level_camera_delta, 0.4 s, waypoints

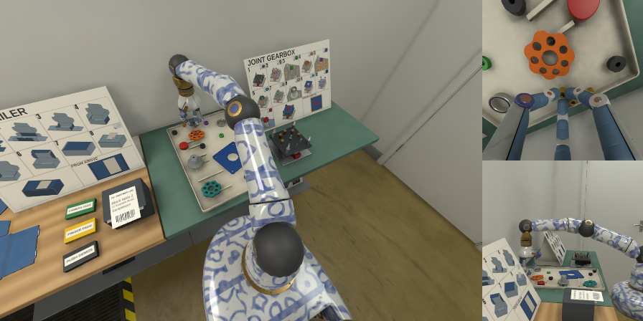R -209 580 653, 0 100 -1, -84 0 55, 10, tips 0 -13 147, 11 6 147, -11 6 147. Base. Camera 612, 0 80 60, 100 0 0

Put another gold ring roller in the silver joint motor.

R500505501500500500501t500500500i500500500m500500500
